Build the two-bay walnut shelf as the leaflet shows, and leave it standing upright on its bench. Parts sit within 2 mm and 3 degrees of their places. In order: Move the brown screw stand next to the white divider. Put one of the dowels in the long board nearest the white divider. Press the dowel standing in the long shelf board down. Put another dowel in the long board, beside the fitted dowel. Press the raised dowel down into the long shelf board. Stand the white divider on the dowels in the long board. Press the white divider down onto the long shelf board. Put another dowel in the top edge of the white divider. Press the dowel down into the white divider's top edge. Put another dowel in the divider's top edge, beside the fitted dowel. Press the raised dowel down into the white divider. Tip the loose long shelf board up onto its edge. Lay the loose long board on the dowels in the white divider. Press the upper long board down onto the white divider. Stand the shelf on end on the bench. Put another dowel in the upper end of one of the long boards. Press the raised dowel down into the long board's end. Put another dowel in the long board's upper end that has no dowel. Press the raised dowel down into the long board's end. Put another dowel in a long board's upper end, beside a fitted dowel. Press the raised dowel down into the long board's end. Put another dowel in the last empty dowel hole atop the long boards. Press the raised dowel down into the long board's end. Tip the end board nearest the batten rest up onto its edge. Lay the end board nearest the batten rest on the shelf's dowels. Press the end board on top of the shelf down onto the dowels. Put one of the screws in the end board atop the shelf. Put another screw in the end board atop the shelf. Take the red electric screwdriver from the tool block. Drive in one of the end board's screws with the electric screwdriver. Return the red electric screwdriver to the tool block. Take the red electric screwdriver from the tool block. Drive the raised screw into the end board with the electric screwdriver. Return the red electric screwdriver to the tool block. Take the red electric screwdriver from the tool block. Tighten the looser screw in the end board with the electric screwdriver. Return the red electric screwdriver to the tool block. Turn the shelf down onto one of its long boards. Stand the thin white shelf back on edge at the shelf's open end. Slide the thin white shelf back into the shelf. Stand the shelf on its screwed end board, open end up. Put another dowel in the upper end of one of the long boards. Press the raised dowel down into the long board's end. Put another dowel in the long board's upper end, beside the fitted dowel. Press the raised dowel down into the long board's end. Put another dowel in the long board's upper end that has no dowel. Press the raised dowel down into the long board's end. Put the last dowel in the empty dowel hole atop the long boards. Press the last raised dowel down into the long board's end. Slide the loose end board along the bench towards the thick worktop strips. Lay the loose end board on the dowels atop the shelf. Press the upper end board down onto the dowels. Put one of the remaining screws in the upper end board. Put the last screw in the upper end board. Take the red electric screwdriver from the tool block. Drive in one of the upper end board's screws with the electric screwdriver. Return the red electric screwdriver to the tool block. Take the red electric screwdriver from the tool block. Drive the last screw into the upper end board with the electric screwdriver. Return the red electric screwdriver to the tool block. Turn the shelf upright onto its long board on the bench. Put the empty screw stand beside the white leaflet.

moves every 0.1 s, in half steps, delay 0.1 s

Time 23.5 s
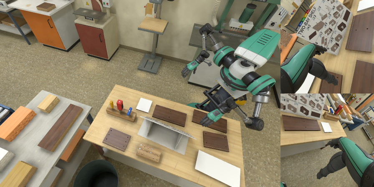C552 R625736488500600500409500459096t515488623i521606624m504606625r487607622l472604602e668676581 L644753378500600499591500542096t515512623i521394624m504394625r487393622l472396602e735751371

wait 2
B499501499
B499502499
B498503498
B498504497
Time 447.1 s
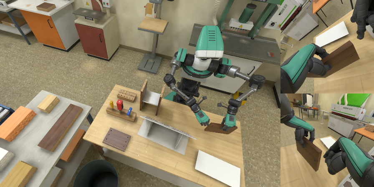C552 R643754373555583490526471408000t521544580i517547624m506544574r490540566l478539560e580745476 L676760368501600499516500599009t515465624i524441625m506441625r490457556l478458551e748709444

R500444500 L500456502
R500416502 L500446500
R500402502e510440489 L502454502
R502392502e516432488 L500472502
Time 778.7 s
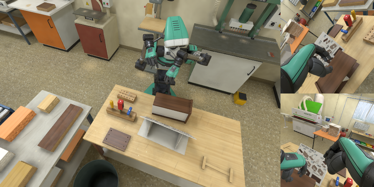C552 R544669436538581455479461411000t521544580i518548625m506544574r490540566l477539560e521722497 L572705436506600499565496576022t515472624i524434626m507435625r490460566l479461559e656694488

B517560498
B515554499
B513547499
B511539499
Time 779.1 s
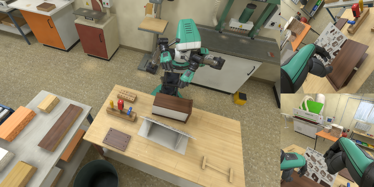C552 R568669426538581455479461411000t521544580i518548625m506544574r490540566l477539560e543722488 L596705426506600500566496575022t515472624i524434626m507435625r490460566l479461559e677694478

B509531499
B506521500
B503512500
hold
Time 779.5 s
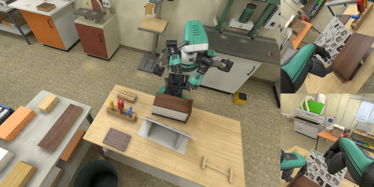C552 R579669421537581455478461411000t521544580i518548625m506544574r490540566l477539560e552722484 L607705421506600500566496575022t515472624i524434626m507435625r490460566l479461559e687694474

hold
hold
hold
R504500499
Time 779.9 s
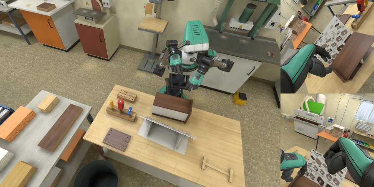C552 R578669422538581455478461411000t521544580i518548625m506544574r490540566l477539560e552722484 L606705421506600499566496575022t515472624i524434626m507435625r490460566l479461559e687694474

hold
hold
hold
R500504500 L500504500e499512494
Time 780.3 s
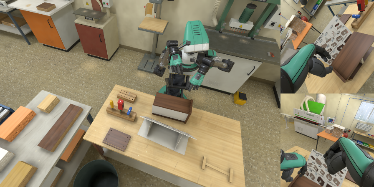C552 R578669421538581455478461411000t521544580i518548625m506544574r490540566l477539560e552722484 L606705421506600499566496575022t515472624i524434626m507435625r490460566l479461559e687694474

R500514498e509516491 L500514498e496528487
R501518496e514522488 L500518498e496534485
R500510500e513514490 L500510500e495526489
hold
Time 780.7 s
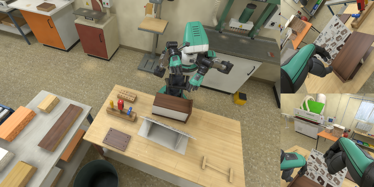C552 R578672421538581455478461411000t521544580i518548625m506544574r490540566l477539560e554725482 L606708421506600500566496575022t515472624i524434626m507435625r490460566l479461559e686699471

hold
hold
hold
R500500498
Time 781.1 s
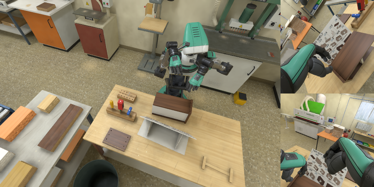C552 R578672422538581455478460411000t521544580i518548625m506544574r490540566l477539560e555725482 L606707421506600499566496575022t515472624i524434626m507435625r490460566l479461559e686699471

Rt499500504i499505501m500500502
Rt498496522i499521504m499502516r500498508l501499502
Rt496476540i500540503m498518537r499505532l501497518
Rt495452538i503546500m498549546r498536553l498515542
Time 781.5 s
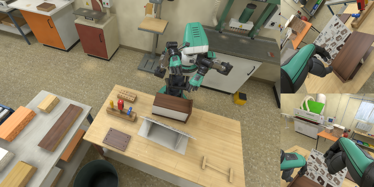C552 R578672421538581455478461411000t520543594i517558627m506544584r490539571l478538562e555725482 L606707421506600499566496575022t515472624i524434626m507435625r490460566l479461559e686700471

Rt496449520i504539496m499557533r498565544l494551543
Ri504525495m500540512r499560521l494563523
Rt499485498m500521501r500528503l496549500
Rr500511498l500520494
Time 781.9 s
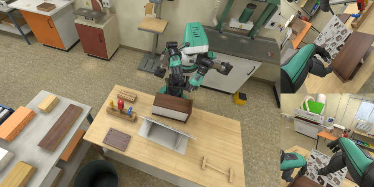C552 R578672421538581455478461411095t515491624i521601626m504600625r488601623l472591608e555725482 L606707421506600499566496575022t515472624i524434626m507435625r490460566l479461559e686700471

Rl500507497
Ri500503499l500503498
hold
Rr500501500
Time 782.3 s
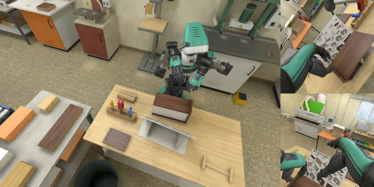C552 R578672421538581455478461411096t515488623i521604625m504606625r488606621l472603603e555725482 L606707421506600499566496575022t515472624i524434626m507435625r490460566l479461559e686700471

hold
Rt500505502i500499501m500499500r500498500
R495518495496504497500t500511501i500493501m500493500r500492500l500496503e483524504 L502490512
R488542484495510493500t500515501i500488501m500488500r500487500l501492505e469550508 L505476527
R481570475492514487500i500487500m500488500r500487500 L506466547
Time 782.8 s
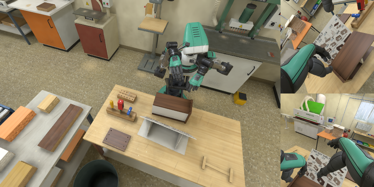C552 R578674420538580453476459412092t515494624i521600625m504602625r488601621l472602603e552729483 L607706423506600499566496575022t515472624i524434626m507435625r490460566l479461559e687698472

R478592469488518484500i500489500m500488500r500487500l501493503 L508464564
R480606469486520484500t500506500i500489500m500488500r500487500l500492503 L510468576
R489610476486520484500t500500498i500488500m500488500r500488500l500489502 L512476580
R505608491486522482500t500500498i500495500m500489500r500495500l499489501 L511482570
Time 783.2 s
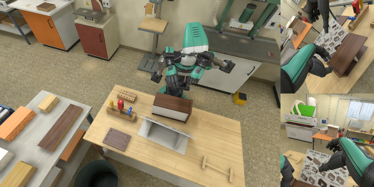C552 R573694414539571441460455420063t515507626i521584626m504586625r488584621l473589609e549755487 L608699436506600499566497575022t515472624i524434626m507435625r490460566l479461559e692695474

R523606509486524482500t500505500i500495500m500495500r500496500 L509488554
R539596525487526480500t500511500m500497500 L504494531
R551582539485526480500i500494500m500498500
R558566546485526480500t500499500i500499500m500499500l500502499
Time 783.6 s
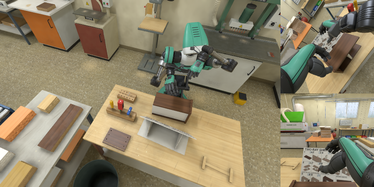C552 R578715416536558427440455434050t515513625i521578626m504578626r488579621l472579610e554778498 L609697446506600499566497575022t515472624i524434626m507435625r490460566l479461559e694694475

R560558550485526480500t500501500l500500499
R562552551485526480500t500502500e554562548
R562550551485526480500
R560550548485526480500
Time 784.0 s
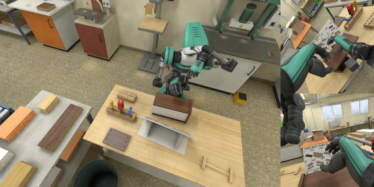C552 R591726426528543414422458453047t515515625i521577626m504578625r488578621l472580609e564792509 L609697446506600499566496575022t515472624i524434626m507435625r490460566l479461559e694694475

R560550548485528478500
R560550548485528478500
R560552548483526480500
R554562550485526480500e529522542
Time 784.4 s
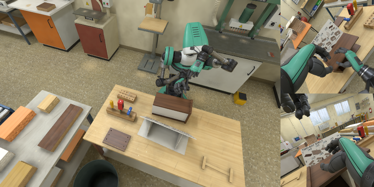C552 R602737437516529405409467475046t515516625i521577626m504578625r488578621l472580609e574799519 L609697446506600499566496575022t515472624i524434626m507435625r490460566l479461559e694694475

R546574550485526480500e521520543
R526582544485528480500e510518546 L500500502
R506588533483528480500e498516548
R477586519483526480500e486512543
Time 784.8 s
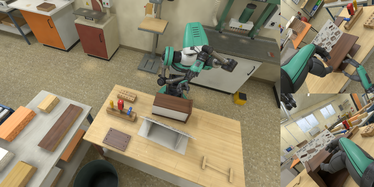C552 R609752446500515401402479497046t515516625i521577626m504578625r488578621l472580609e576803529 L610697446506600499566496575022t515472624i524434626m507435625r490460566l479461559e694694475

R453582506485526480500e477510537
R438574496485528480500e478506527
R435568491485528480500 L500498500
R443556492486524482500
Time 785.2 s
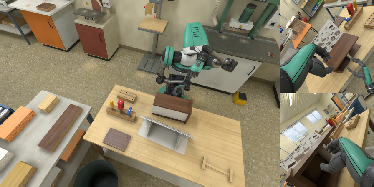C552 R598768448482504402402495518046t515516625i521577626m504578625r488578621l472580609e571804536 L609697446506600499566497575022t515472624i524434626m507435625r490460566l479461559e694694475

R454542494490518487500
R472526496495510491500
R490510499499504496500
hold
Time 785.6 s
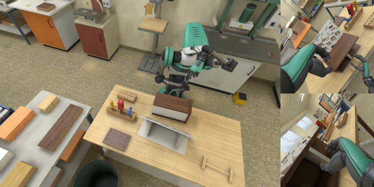C552 R590776446472499404404505528046t515516625i521577626m504578626r488578621l472580609e570805538 L610697446506600499566496575022t515472624i524434626m507435625r490460566l479461559e694694475

hold
hold
R490502481502502502500
R481504461
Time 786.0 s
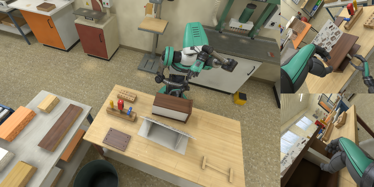C552 R590776446471499404404505529046t515516625i521577626m504578626r488578621l472580609e571805537 L610697446506600499566497575022t515472624i524434626m507435625r490460566l479461559e694694475

R479502449502502500500
R481500445
R481500443e499490464
R481500443
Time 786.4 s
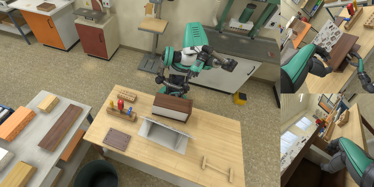C552 R585777435470500405405504530046t515516625i521577626m504578625r488578621l472580609e571803530 L610697446506600499566496575022t515472624i524434626m507435625r490460566l479461559e694694475

R483500449
R486498456
R493498475
R497498492
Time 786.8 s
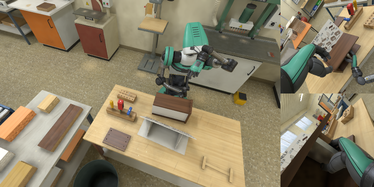C552 R582777425470500405405504530046t515516625i521577626m504578625r488578621l472580609e572801525 L610697446506600499566496575022t515472624i524434626m507435625r490460566l479461559e694694475

hold
hold
Rt500505500i500495500m500495500r500495500l500493501
hold
Rt500505500i500494500m500495500r500495500
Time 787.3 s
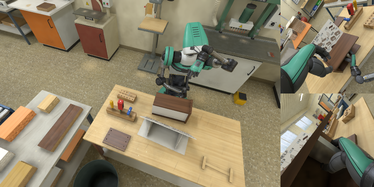C552 R582777424470500405405504530042t515518625i521575626m504575626r488576621l472576609e572801525 L610697446506600499566496575022t515472624i524434626m507435625r490460566l479461559e694694475

Rt500505500i500494500m500495500r500495500l500495500
Rt500505500i500494500m500495500r500495500l500496500
Rt500505500i500494500m500495500r500495500l500495500
Rt500505500i500494500m500494500r500495500l501494500
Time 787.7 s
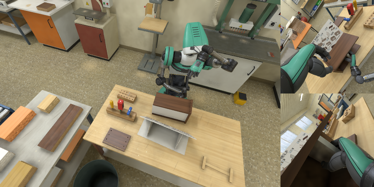C552 R582777424470500405405504530029t515524625i521567626m504569626r488570621l472570610e572801525 L610697446506600499566496575022t515472624i524434626m507435625r490460566l479461559e694694475

Rt500505500i500494500m500495500r500496500l501494500
Rt500505500i500494500m500494500r500496500l500494500
Rt500505500i500494500m500494500r500496500l500494500
Rt500505500i500499500m500494500r500496500l500494500
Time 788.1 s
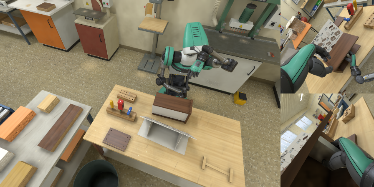C552 R582777424470500405405504530016t515530625i521561626m504562626r488564621l472562610e572801525 L610697446506600499566496575022t515472624i524434626m507435625r490460566l479461559e694694475

Rt500506499m500499499r500495500l500494500
Rt501511496i499492497m500497498r500492500l500498499
Rt503531486i499480492m500491495r500492500l501496499
Rt507546472i498471486m501485493r500493497l501495498
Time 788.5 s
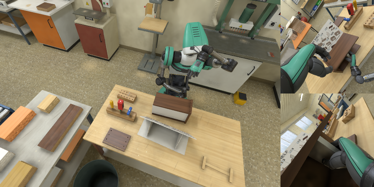C552 R581777424470500405405504530012t515533624i521559626m504560625r488559622l472559610e571801525 L609697446506600499566496575022t515472624i524434626m507435625r490460566l479461559e694694475

Rt508550467i498470485m501485493r501490496l501496499
Rl501496499
Ri497470484r501492497
Rr501491496
Rl501495499
hold
R502488500
R502468500
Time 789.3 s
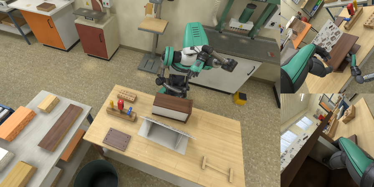C552 R581777424470501405405503530009t516534624i522558626m505559625r487558622l472558610e571801525 L609697446506600499566496575022t515472624i524434626m507435625r490460566l479461559e694694475

R502450500
R502438502l503495498
R501446504i498473486m500487494
R501466504
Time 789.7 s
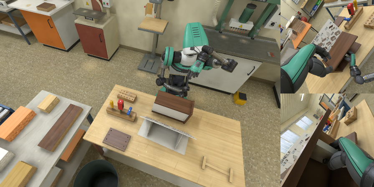C552 R582769424470502405405502530010t512531624i521554625m504557625r487559622l472560610e573800522 L610698445506600500566496575022t515472624i524434626m507435625r490460566l479461559e694694475

Rt512552466i498477488m501489495l502493498
hold
hold
hold
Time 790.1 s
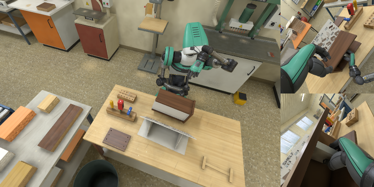C552 R582767424470501405405502530010t511531624i521554625m505557625r487560622l472560610e573800522 L609698445506600500566496575022t515472624i524434626m507435625r490460566l479461559e694694475

Rt514552466l502493498
hold
hold
hold
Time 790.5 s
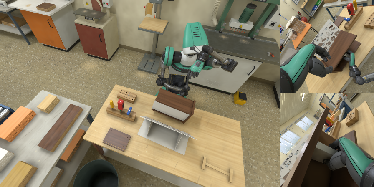C552 R582767424470501405405502530010t512531624i521554625m505557625r487559622l472560610e573800522 L609698446506600500566496575022t515472624i524434626m507435625r490460566l479461559e694694475

hold
hold
hold
hold
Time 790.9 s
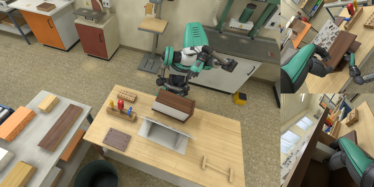C552 R582767424470501405405502530010t512531624i521554625m505557625r487559622l472560610e573800522 L609698445506600500566496575022t515472624i524434626m507435625r490460566l479461559e694694475

Rt515553465i498477488
R497478504498498502500e489496494
R493452505501494508500e479494489
R491432505502492514500e474490486
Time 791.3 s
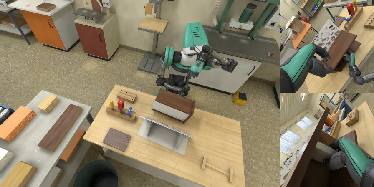C552 R581765424471501404404500529010t513531624i521555625m505557625r487559622l472560610e570800521 L610698445506600500566496575022t515472624i524434626m507435625r490460566l479461559e694694475

R493426505503494521500e474490484
R495432505505496525500e474488484
R497446506506498527500
R499458504506500529500
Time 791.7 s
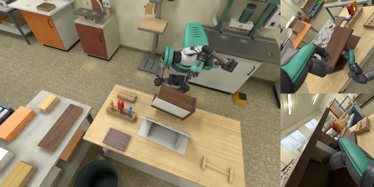C552 R580752424475502403405482524010t513531624i521555625m505557625r487559622l472560610e565797518 L609698446506600500566496575022t515472624i524434626m507435625r490460566l479461559e694694475

R502462502506500529500
R501464504506500529500
R501466504506500529500
R499470504506502529500t515553465m499490496r501490495l501495499
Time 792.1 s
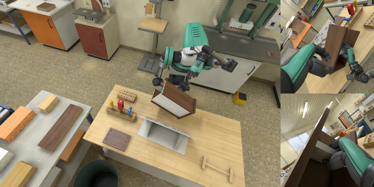C552 R580746424475503403412458522010t513531624i521554625m505557625r487559622l472559610e559795517 L609698445506600500566496575022t515472624i524434626m507435625r490460566l479461559e694694475

R499474504506502529500
R501478504508500529500e466488498
R501480504508500527500e464486499
R501480504506500527500t514553464m501492496r502493497
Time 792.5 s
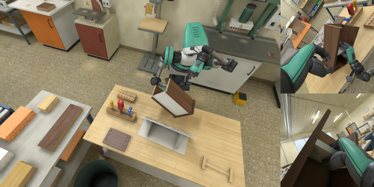C552 R580742425473504404424437518010t514531624i521555625m503556625r487557620l472557609e552792516 L609698445506600500566496575022t515472624i524434626m507435625r490460566l479461559e694694475

R499482504506500529500
R499486504508500529500
R499490504508500529500
R501492504508500529500
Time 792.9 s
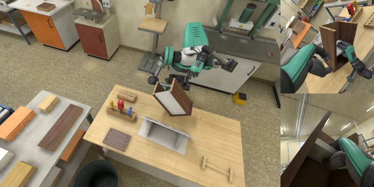C552 R580740425472505404440421513010t515531624i521555625m504556625r488557620l473556609e546790518 L609698445506600500566496575022t515472624i524434626m507435625r490460566l479461559e694694475

R501494504508500529500
R501496504506500529500i498476487r500495497l499498499
R501498504506500529500
R499500504508500529500e462480511
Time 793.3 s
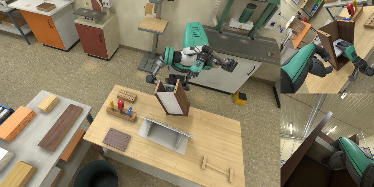C552 R580741425471505404459409507009t517532624i521556625m504556624r488555620l472555608e539787520 L609698445506600500566496575022t515472624i524434626m507435625r490460566l479461559e694694475

R499502504510500530500
R499504504508500531500i498473486r500497499l501499500
R501506504508500531500
R499508504508500529500
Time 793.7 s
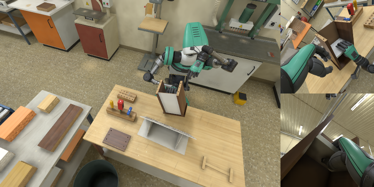C552 R580743425470506405482402500009t519533624i521557626m504556624r488554619l472554608e532783523 L609698445506600500566496575022t515472624i524434626m507435625r490460566l479461559e694694475

R499512504510500530500
R501514504508500527500t507551466i498471485
R501510504507498523500
R501504504504498517500
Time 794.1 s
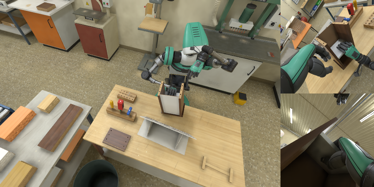C552 R580747425469506405503400493008t522533624i521558626m504555624r488552618l473553608e527780527 L609698445506600500566496575022t515472624i524434626m507435625r490460566l479461559e694694475

Rt504550466i498470483r500500501
hold
R499492504
Rt503550466r500498500
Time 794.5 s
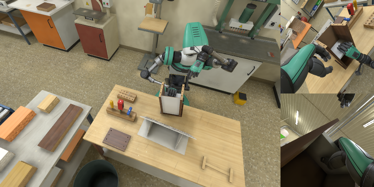C552 R580748425469506405508401491008t522533624i521558626m504554624r488552619l473553608e526779527 L609698445506600500566496575022t515472624i524434626m507435625r490460566l479461559e694694475

hold
hold
Rt502550467i498470484m501495498r501497499
hold
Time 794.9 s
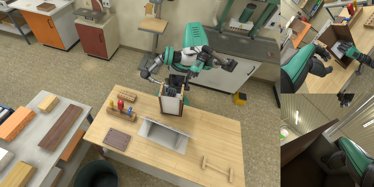C552 R579748425469506405508401491008t522533624i521558626m504554624r488551619l473553608e526779527 L609698445506600500566496575022t515472624i524434626m507435625r490460566l479461559e694694475

hold
R501498504497502504500t501550467m500494497r500497499
R501506504496502512500
R499512506496504516500e492494503
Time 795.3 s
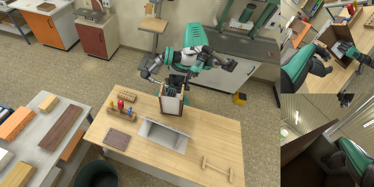C552 R579749425468505405510401492008t521533624i521558626m504554624r488550619l473553608e526779528 L609698446506600500566496575022t515472624i524434626m507435625r490460566l479461559e694694475

R499514506494504515500t500550467r500497499e492494503
R499514504494504515500e494496503
R499516504494502517500t500550468m500495498r501496498
R497514504494502515500
